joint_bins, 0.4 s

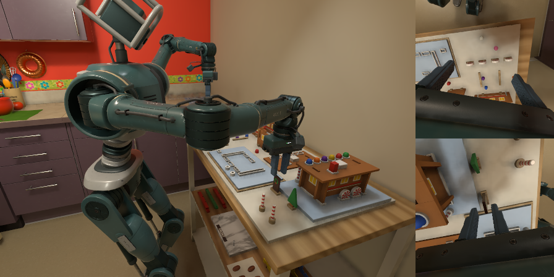R joints 91 31 -93 77 91 -87 -64, 548 -167 96, 0 0 -100, -94 -34 0, 26. L joints -11 123 30 128 -55 82 -132, 315 273 248, 0 0 -100, 0 100 0, 110. Torso joints 420. Base. Camera 336 -751 446, -2 92 -38, 100 2 0

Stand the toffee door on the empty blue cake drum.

124 127 127 127 126 131 128 59 128 128 128 128 128 128 128 255 128 128 128 128
